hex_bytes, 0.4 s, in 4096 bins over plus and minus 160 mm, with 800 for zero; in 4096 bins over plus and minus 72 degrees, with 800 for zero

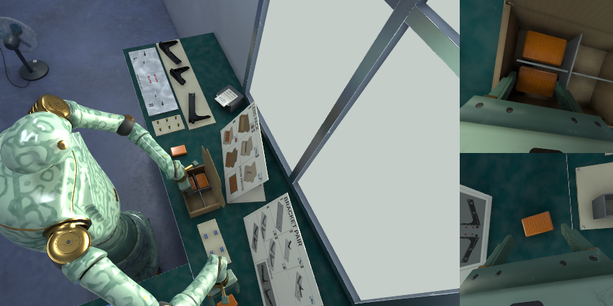R 99 1293 80, 23 89 -40, -87 1 -49, 96. L -76 1341 576, 29 95 11, 37 0 -93, 78. Base. Camera 2177, 8 87 49, 100 -9 0

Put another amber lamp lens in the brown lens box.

80B8209B082D7FF7A71FA800800800800800800499800800800
